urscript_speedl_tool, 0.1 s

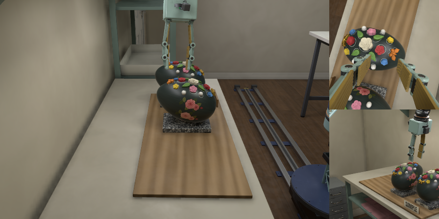R 48 326 1106, -4 96 -27, -99 -7 -11, 70. Base. Camera 1446, 0 43 90, 100 1 0

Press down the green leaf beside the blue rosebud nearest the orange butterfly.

speedl(in_tool([0.000, 0.005, 0.053, 0.00, 0.00, 0.00]), a=5)
rq_move(154)
set_base([0.000, 0.000, 0.00])
